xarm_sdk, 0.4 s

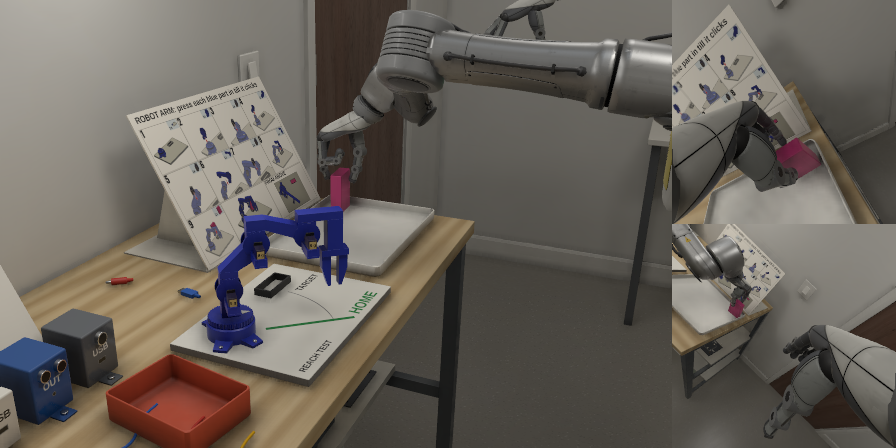R 499 -362 301, 0 0 -100, 96 29 0, 104, tips 9 -10 133, 25 112 135, 6 113 135, -11 113 131. L 758 -23 83, 0 0 -100, -98 -17 0, 24, tips 14 -23 134, 16 -79 135, 7 -47 80, -11 -43 71. Camera 52 1268 545, 45 -81 -36, -87 -48 0
right.set_servo_cartesian([498.8, -361.7, 301.1, 179.7, 0.0, 106.9])
right.set_gripper_position(850)
right.move_thumb(8.8, -9.9, 133.1)
right.move_index(24.9, 112.3, 134.9)
right.move_middle(6.5, 112.7, 135.3)
right.move_ring(-11.4, 113.1, 131.3)
left.set_servo_cartesian([758.1, -22.8, 83.0, 179.9, 0.3, -80.0])
left.set_gripper_position(197)
left.move_thumb(14.0, -22.6, 134.1)
left.move_index(16.3, -78.6, 135.1)
left.move_middle(6.9, -47.0, 80.4)
left.move_ring(-10.7, -43.2, 71.5)

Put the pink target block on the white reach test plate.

right.set_servo_cartesian([498.1, -361.9, 301.4, 179.7, 0.0, 106.9])
right.move_index(24.9, 112.2, 134.9)
right.move_middle(6.5, 112.7, 135.4)
left.set_servo_cartesian([757.6, -22.6, 76.9, 180.1, 0.1, -80.0])
left.move_thumb(14.4, -24.1, 134.1)
left.move_index(15.7, -78.8, 135.1)
left.move_middle(6.4, -47.0, 80.3)
left.move_ring(-10.7, -43.2, 71.6)
